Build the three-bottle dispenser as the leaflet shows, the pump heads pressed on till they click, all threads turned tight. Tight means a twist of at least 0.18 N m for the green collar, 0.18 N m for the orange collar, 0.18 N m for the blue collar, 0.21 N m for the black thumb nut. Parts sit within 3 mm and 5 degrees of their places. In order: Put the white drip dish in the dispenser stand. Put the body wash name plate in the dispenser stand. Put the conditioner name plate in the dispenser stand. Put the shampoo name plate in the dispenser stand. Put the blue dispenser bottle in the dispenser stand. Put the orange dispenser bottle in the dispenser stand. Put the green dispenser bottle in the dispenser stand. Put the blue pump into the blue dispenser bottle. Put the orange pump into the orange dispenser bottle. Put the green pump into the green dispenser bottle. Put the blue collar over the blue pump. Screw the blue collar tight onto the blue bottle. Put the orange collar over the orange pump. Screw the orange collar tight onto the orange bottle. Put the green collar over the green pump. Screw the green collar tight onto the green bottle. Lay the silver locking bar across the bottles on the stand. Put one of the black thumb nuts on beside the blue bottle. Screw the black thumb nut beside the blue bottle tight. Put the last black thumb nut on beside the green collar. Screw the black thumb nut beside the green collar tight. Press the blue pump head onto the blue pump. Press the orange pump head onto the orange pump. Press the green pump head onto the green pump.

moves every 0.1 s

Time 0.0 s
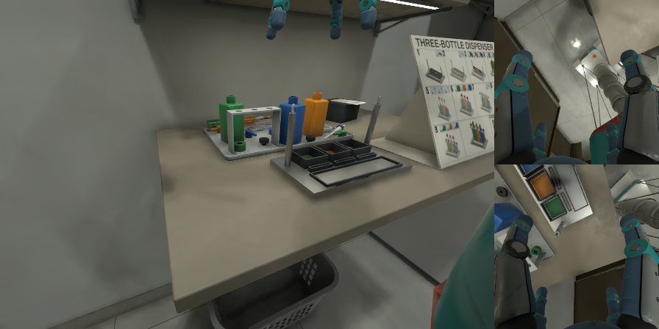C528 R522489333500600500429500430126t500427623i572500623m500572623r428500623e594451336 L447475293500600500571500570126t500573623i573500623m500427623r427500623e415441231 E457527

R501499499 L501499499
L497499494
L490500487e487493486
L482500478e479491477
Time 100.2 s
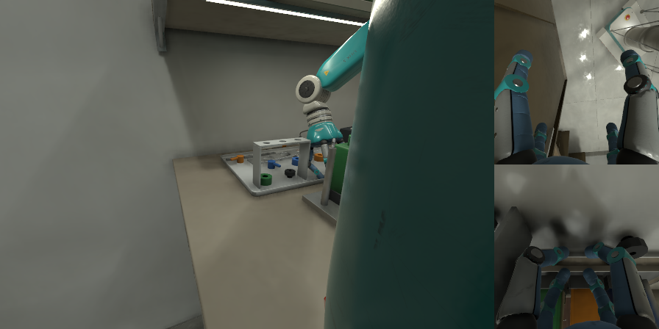C522 R551550363519589459590468472030t500478623i523500623m500522623r479500623e583455348 L392486174500600500548500587126t500573623i573500623m500427623r427500623e422451111 E440520

R505499489
R506499489
R506499490t500501500i497500499
R505499491
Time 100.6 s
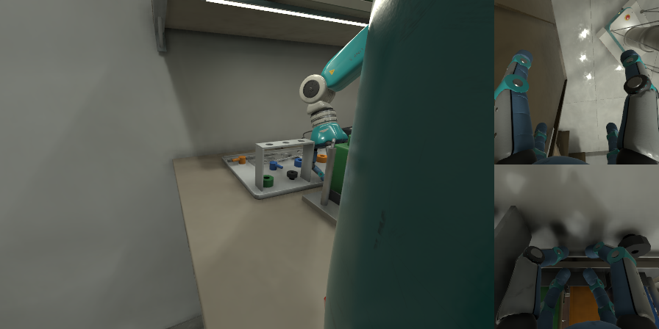C522 R552550360519589459591468472031t500478623i523500624m500522623r479500623e585454347 L392486174500600500548500587126t500573623i573500623m500427623r427500623e422451111 E440520

R504499492
R503499494i496500499
R502499495
hold
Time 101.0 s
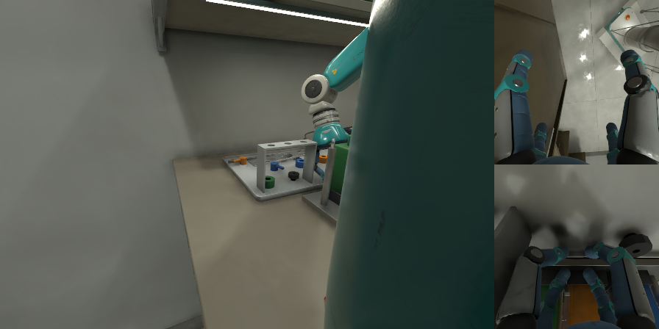C522 R553550358519589458590468472030t500478623i523500624m500522623r479500623e586454346 L392486174500600500548500587126t500573623i573500623m500427623r427500623e422451111 E440520

hold
R501495500i496500498
R500490502
R499482503i498500499
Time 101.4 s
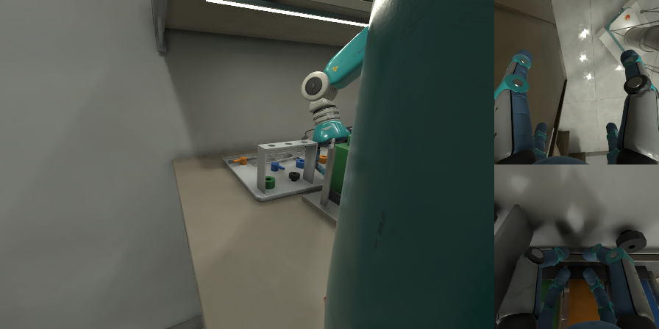C522 R553547359519589458590468472030t500479623i519500622m500522623r479500623e586453345 L392486174500600500548500587126t500573623i573500623m500427623r427500623e422451111 E440520

R499478503i501500501
R499485501i502500501
Ri502500501
hold
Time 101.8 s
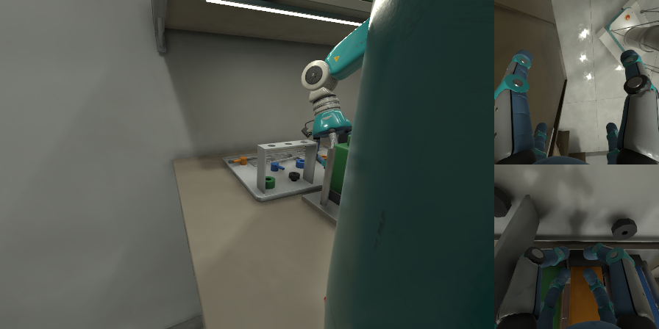C522 R552542359519589458590468472030t500479623i521500623m500522623r479500623e588452344 L392486174500600500548500587126t500573623i573500623m500427623r427500623e422451111 E440520

hold
R507497508501504500500t500496500i505500500m500504500r495500500
R514496517502509501500t500490500i511500500m500510500r489500500
R521495526503514502500i510500500
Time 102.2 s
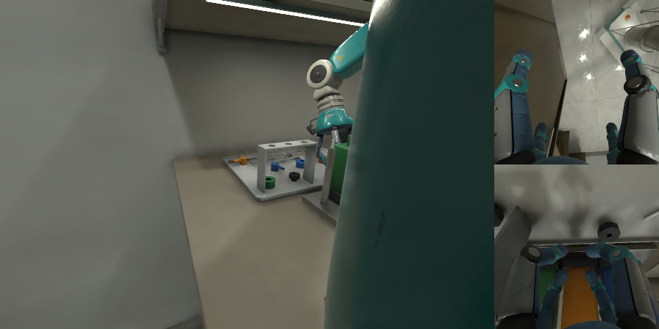C522 R556542364514590458588469464041t500473623i527500623m500527623r473500623e589452343 L392486174500600500548500587126t500573623i573500623m500427623r427500623e422451111 E440520

R525493532504517502500e506500495
R529492537505520501500e505503497
R531492540506522501500t500499500
R531492541506522501500
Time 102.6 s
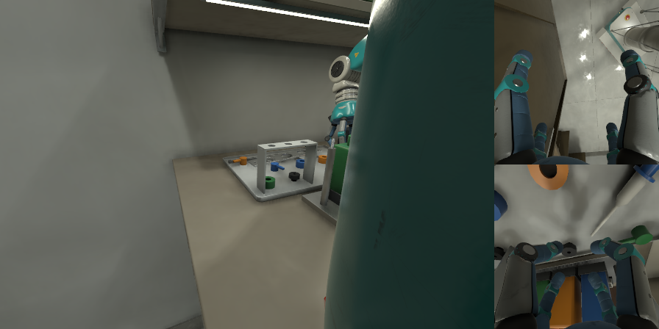C522 R568539382500593463573475436049t500469623i532500623m500531623r468500623e591452342 L392486174500600500548500587126t500573623i573500623m500427623r427500623e422451111 E440520

R531492541506522501500
R527493539505521500500
R524495535504519499500
R516501526503514498500
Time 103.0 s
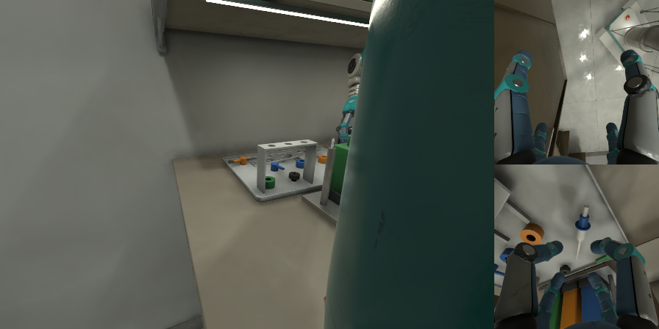C522 R578537398490595470550479416050t500468623i532500623m500531623r468500623e585455347 L392486174500600500548500587126t500573623i573500623m500427623r427500623e422451111 E440520

R508506516502509497500
R503504507501504498500
hold
R501499499
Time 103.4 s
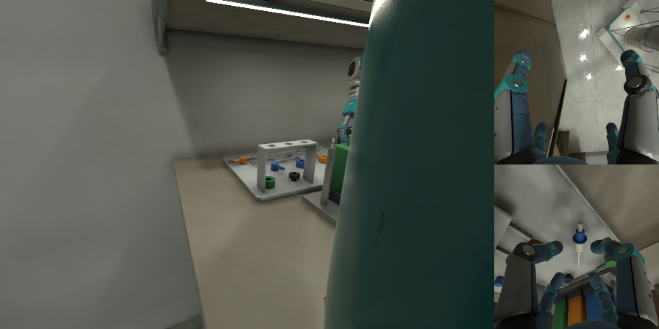C522 R579539401490596472545479413050t500468623i532500623m500531623r468500623e581457350 L392486174500600500548500587126t500573623i573500623m500427623r427500623e422451111 E440520

hold
R501500500t500505500i496500500m500496500r504500500
R503508500500501500500i495500500m500495500
R504517500501502500500t500505500i495500500r504500500
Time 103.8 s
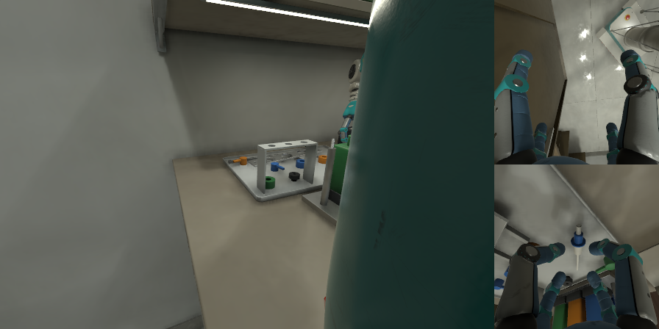C522 R580542401490596472544479413042t500472623i529500623m500528623r471500623e581458350 L392486174500600500548500587126t500573623i573500623m500427623r427500623e422451111 E440520

R503520500t500505500i495500500m500495500r504500500
R502518500t500505500i495500500m500495500r504500500
R501513500t500505500i495500500m500495500r504500500
R501509500t500505500i495500500m500495500r504500500
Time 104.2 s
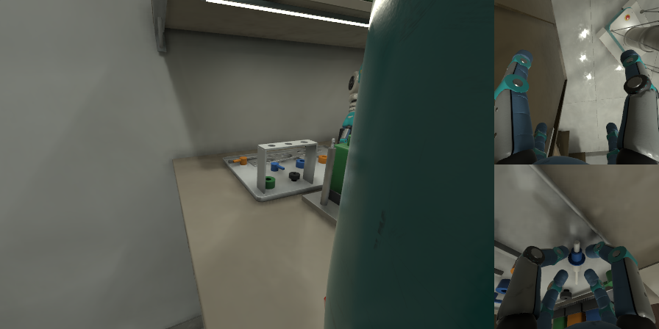C522 R581549401490596473543480412031t500478623i523500623m500523623r475500623e578461353 L392486174500600500548500587126t500573623i573500623m500427623r427500623e422451111 E440520

R500505499t500505500i495500500m500495500r504500500
Rt500505500i495500500m500495500r504500500
Rt500505500i495500500m500495500r504500500
Rt500505500i495500500m500495500r504500500
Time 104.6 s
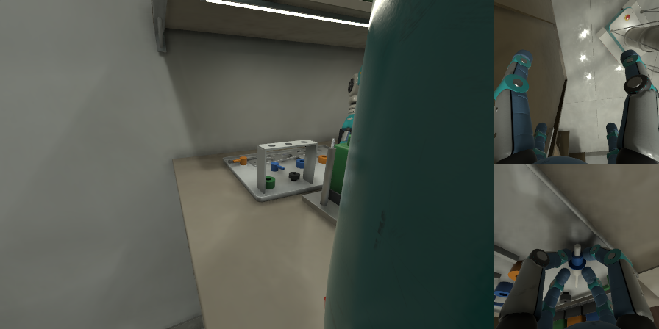C522 R580550401490596473543480412021t500484624i519500624m500518623r479500623e577462353 L392486174500600500548500587126t500573623i573500623m500427623r427500623e422451111 E440520

Rt500501500i499500500m500495500r504500500
Rm500495500r504500500
Ri500500499m500500499r505500500
Rt500500499r505500500
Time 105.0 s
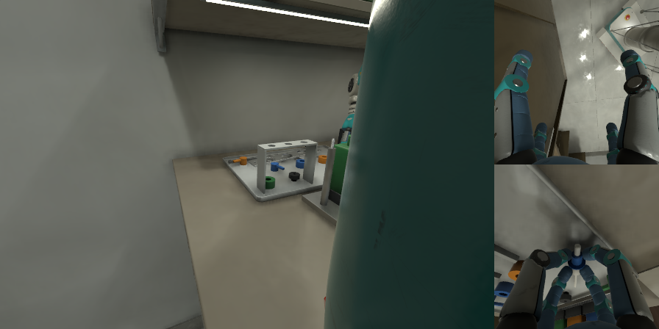C522 R580550401490596473543480412018t500483624i519500624m500515623r484500623e577462353 L392486174500600500548500587126t500573623i573500623m500427623r427500623e422451111 E440520

Rr505500500
Rr505500500
Rt500503499i497500499m500499500r502500499
Rt500506497i491500496m500493497r507500496
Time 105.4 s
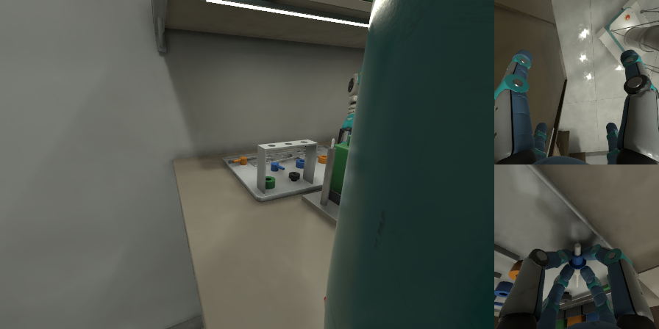C522 R580550401490596473543480412019t500484623i519500623m500516623r487500623e577462353 L392486174500600500548500587126t500573623i573500623m500427623r427500623e422451111 E440520

Rt500509496i486500494m500488495r511500493
Rt500507497i489500495m500490495r510500495
hold
Rt500504498i493500497m500494497r506500497
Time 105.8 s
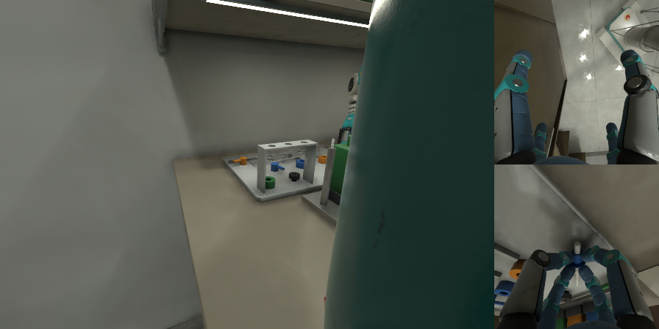C522 R580550401490596473543480412013t500486622i516500622m500513621r488500622e578462353 L392486174500600500548500587126t500573623i573500623m500427623r427500623e422451111 E440520

Rm500496499
R501499500
R501492499502501498500
R500483497504503496500
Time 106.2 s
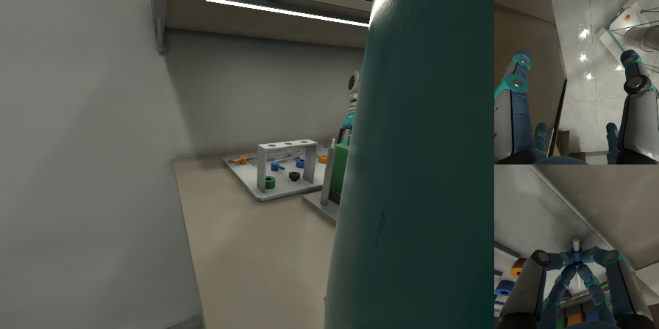C522 R581548401491596475542480411009t500487622i515500622m500510621r491500620e579460352 L392486174500600500548500587126t500573623i573500623m500427623r427500623e422451111 E440520

R499476489508506492500t500503499m500497499
R499474482512510488500t500504498i493500496m500497498r504500498e537469463
R498471478516512485500i492500496m500496498r505500498
R497468473518513482500
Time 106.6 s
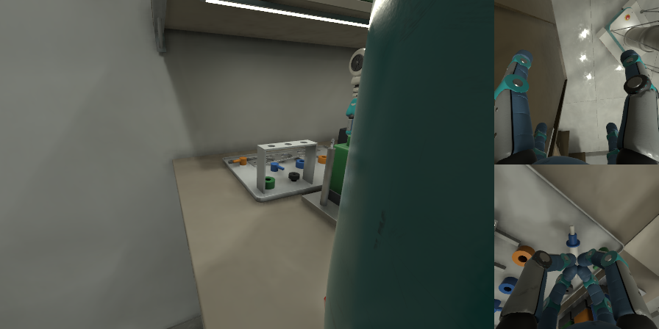C522 R580536393507600495526493404005t500490620i510500619m500508620r493500620e593448338 L392486174500600500548500587126t500573623i573500623m500427623r427500623e422451111 E440520

R494466469519514481500t500503499i495500498m500495498r505500498
R493464467519515480500t500499503i503500504m500502503r498500503e510472465
R495476478512510487500t500499503r499500503
R499492492504504496500t500500503i502500504m500500503
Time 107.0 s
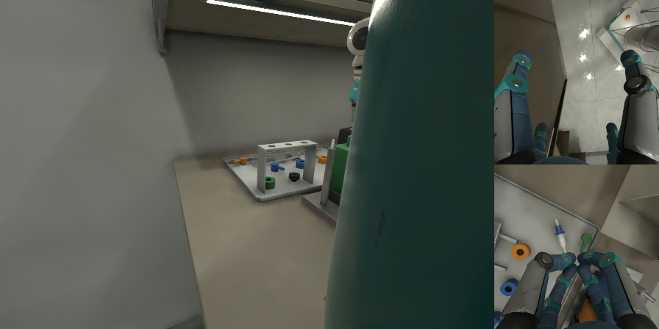C521 R579524383529595514510512401007t500489623i512500622m500510622r492500622e599437324 L392486174500600500548500587126t500573623i573500623m500427623r427500623e422451111 E440520

Rt500504500i498500501m500497501r503500501
Rt500505500i496500500m500496500r504500500
Rt500506500i495500500m500494500r505500500
Rt500502500i499500500m500498500r501500500
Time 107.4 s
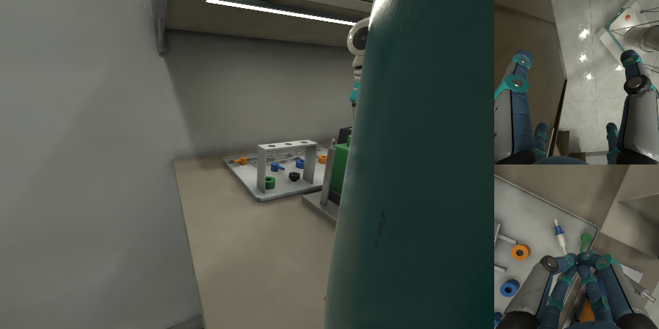C522 R579525383529595514510511401002t500493624i509500624m500508624r493500624e599437324 L392486174500600500548500587126t500573623i573500623m500427623r427500623e422451111 E440520

R502503502497499503500t500489499i509500500m500510499r489500499
R503508506493497508500t500481499i517500500m500519499r481500499
R504513510487495513500t500478499i521500500m500523499r477500499
R506515514482494518500m500517500
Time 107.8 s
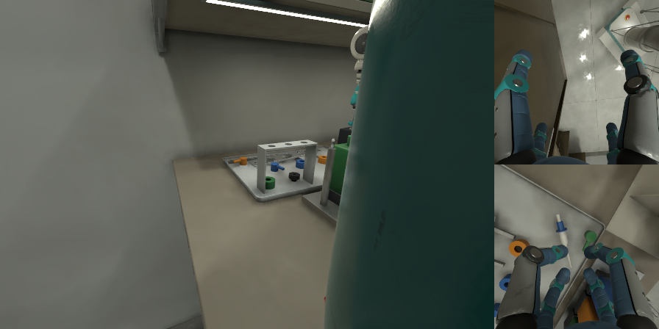C522 R580529386515599501514498401038t500473623i525500624m500525623r475500623e599440326 L392486174500600500548500587126t500573623i573500623m500427623r427500623e422451111 E440520

R506515516479493520500
R504513516478493521500t500497500
R503510514479493521500
R502508513481494519500
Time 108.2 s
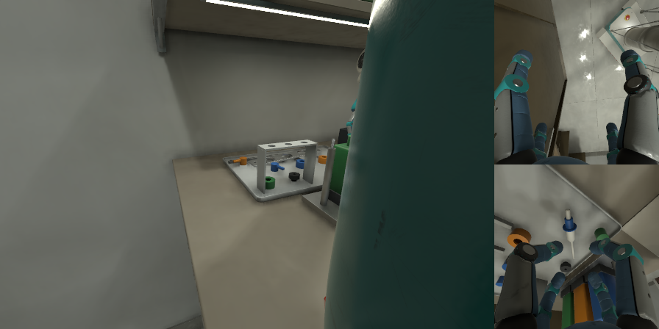C522 R581535391488594468528472408049t500468623i531500623m500531623r469500623e591451341 L392486174500600500548500587126t500573623i573500623m500427623r427500623e422451111 E440520

R501506511485495515500
R500508508490496511500
R500508504495498507500
R501505501498499503500
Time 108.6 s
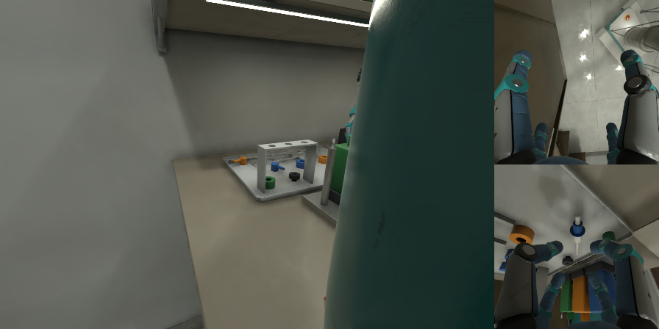C522 R581539394477586454536464414050t500468623i531500623m500531623r468500623e578463353 L392486174500600500548500587126t500573623i573500623m500427623r427500623e422451111 E440520

hold
hold
hold
R501509502t500506500i494500500m500495500r505500500
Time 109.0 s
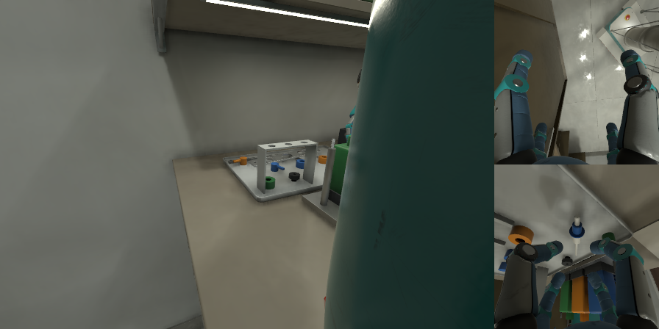C522 R581539394477586454536464414049t500468623i531500623m500531623r469500623e577464354 L392486174500600500548500587126t500573623i573500623m500427623r427500623e422451111 E440520

R502519503500501500500
R502522502t500506500i494500500m500495500r505500500e497520504
R501519501t500506500i494500500m500494500r505500500
R501514500t500506500i494500500m500495500r505500500
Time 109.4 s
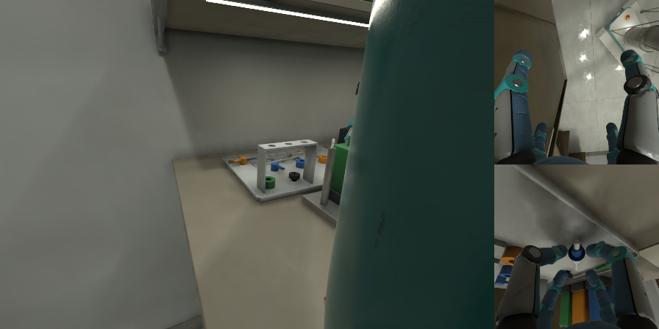C522 R581548394477586454535463414035t500477623i524500624m500525623r474500623e575471356 L392486174500600500548500587126t500573623i573500623m500427623r427500623e422451111 E440520

R500510500501500500500t500506500i494500500m500494500r505500500
Rt500506500i494500500m500494500r505500500
R500501500t500506500i494500500m500494500r505500500
R500499500t500506500i494500500m500494500r505500500
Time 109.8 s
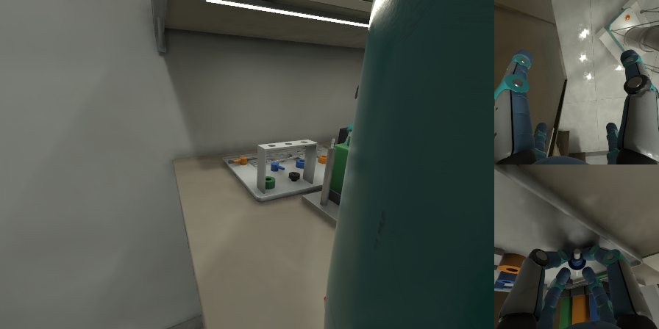C522 R581551395477586455535464414022t500484624i518500624m500519624r480500623e575473356 L392486174500600500548500587126t500573623i573500623m500427623r427500623e422451111 E440520

Rt500506500i494500500m500494500r505500500
Rt500500499i499500499m500494500r505500500
Rm500498500r505500500
Rm500499499r505500500
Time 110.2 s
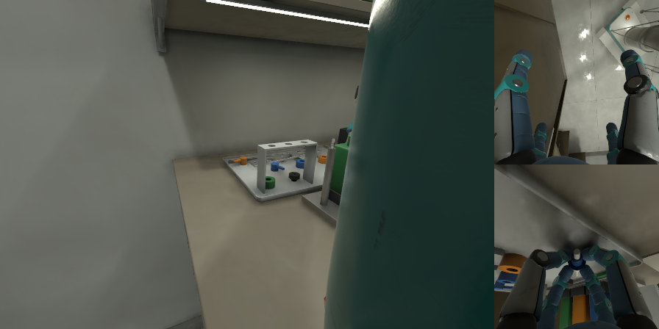C522 R581551395477586455535464414018t500483623i518500624m500515624r485500624e575473356 L392486174500600500548500587126t500573623i573500623m500427623r427500623e422451111 E440520

Rr506500500
Rt500502499i496500498m500495498r503500498
Rt500506498i490500496m500490496r507500496
Rt500510496i484500493m500485493r512500493
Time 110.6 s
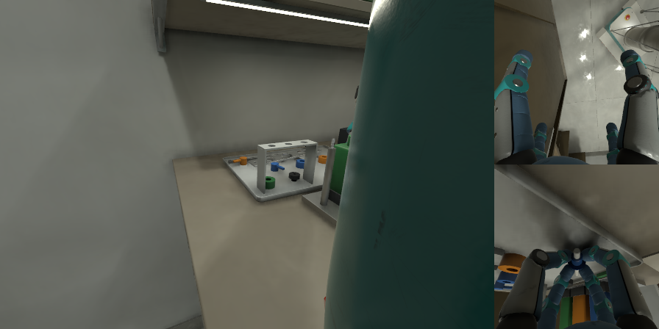C522 R581551395477586455535464414015t500484623i516500623m500513623r487500623e575473356 L392486174500600500548500587126t500573623i573500623m500427623r427500623e422451111 E440520

Rt500511495i483500492m500484492r514500492
hold
Ri485500492
Rm500486492
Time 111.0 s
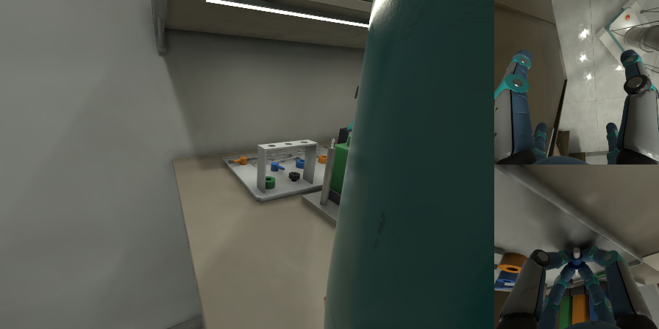C522 R581550395477586454535464414014t500485623i516500623m500512623r488500622e575473356 L392486174500600500548500587126t500573623i573500623m500427623r427500623e422451111 E440520

Rr512500493
hold
R501498500
R501491500501501498500
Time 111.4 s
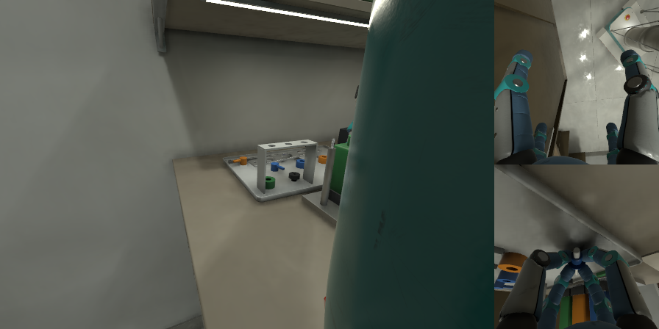C522 R582550394477586454535464414014t500485623i515500623m500512623r488500622e575473356 L392486174500600500548500587126t500573623i573500623m500427623r427500623e422451111 E440520

R501483498503501495500
R501479493506503488500
R501479490508504482500
R500478487511505478500i485499492m501487493r511499494
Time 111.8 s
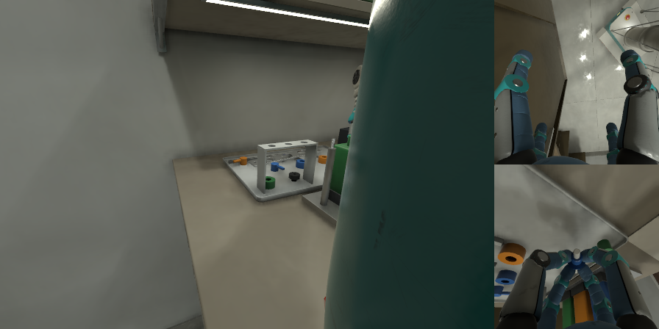C522 R582542392493593464524467409013t500485623i515500623m500511622r489500622e582458350 L392486174500600500548500587126t500573623i573500623m500427623r427500623e422451111 E440520

R500475484514506474500i485499492m501487493r511499494e530464465
R500472481516506472500i486499492m501487493r511499494e522468467
R501471478516506470500i486498492m501487493r511498494e514473472
R500470477517507470500i486498493m501487493r511498494e509477476
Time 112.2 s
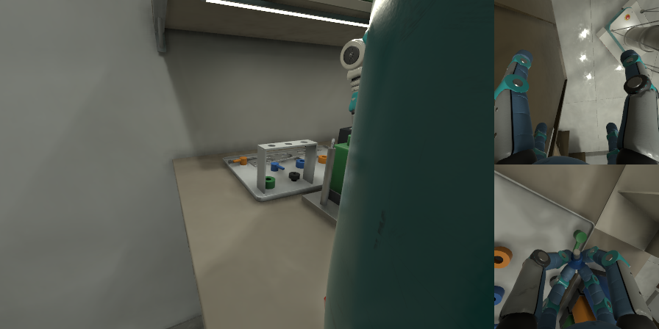C522 R583530384531594488506485401013t500485623i515500623m500511622r489500622e593443335 L392486174500600500548500587126t500573623i573500623m500427623r427500623e422452111 E440520

R500469476519508472500i486498493m501487493r511498494e505479480
R500467474520508474500t500511494i486498493m501487493r511498494e502482482
R500462472521509475500i486498493m501487493r511498494e500483484
R499459472520510478500i486498493m501487493r511498494e500486485
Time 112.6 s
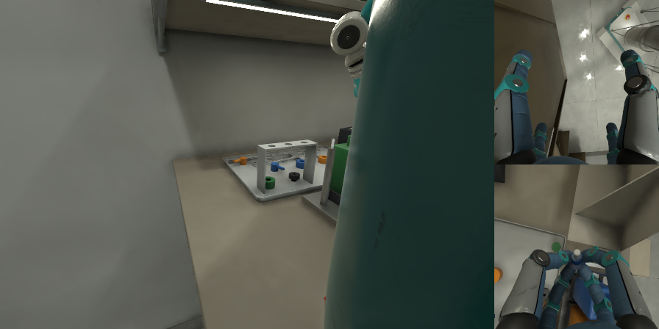C522 R584514373563577510494517402013t500485623i515500623m500511622r489500622e595435327 L392486174500600500548500587126t500573623i573500623m500427623r427500623e422452111 E440520

R497457473518510483500t500510495i486498493m501487493r511498495e500487485
R493458472516511488500i485498493m501487493r511498495e501489485
R489459469516512492500i485498493m501487493r511498495e502491486
R485464469515512495500i485497492m501487493r510497494e503494489
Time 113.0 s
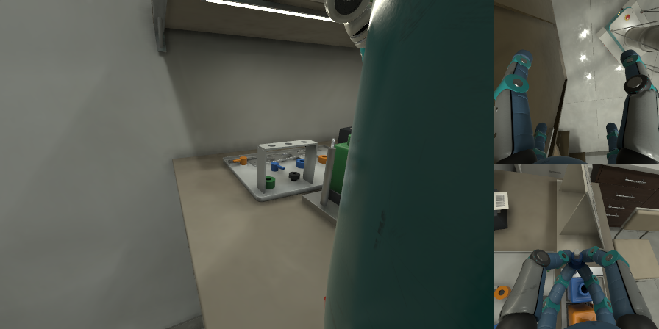C522 R581496361577562516483544412013t500485623i515500623m500511622r489500622e596430320 L392486174500600500548500587126t500573623i573500623m500427623r427500623e422451111 E440520

R483470470514512498500t500511494i485497492m501487493r510497494e502497494
R486482476511510500500i485497492m501488493r510497494e500498498
R491498485508507501500i485497493m501488494r510497495e496497502
R496506493504504501500t500510495i485497493m501488494r510497495e494497504
